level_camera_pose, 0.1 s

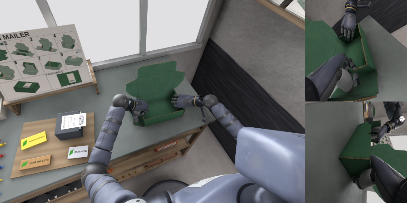R 200 788 576, -23 72 66, -96 -7 -26, 6, tips 12 36 122, 21 55 124, 4 58 124, -12 60 121, -27 60 110. L -10 779 470, -1 100 3, -82 1 -57, 0, tips 16 -37 106, 19 -51 108, 7 -45 63, -10 -43 56, -22 -42 50. Base. Camera 810, 6 81 59, 100 -7 0
R550697394477572566404493474006t500500500i500500500m500500500r500500500l500500500 L498695367499600503418501443000t500500500i500500500m500500500r500500500l500500500 B500500500

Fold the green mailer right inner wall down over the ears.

R550698394475570567404492473000t504511497i499497499m500499499r500499500l500498499 L498696367499600502418500442001t510477485i504518486
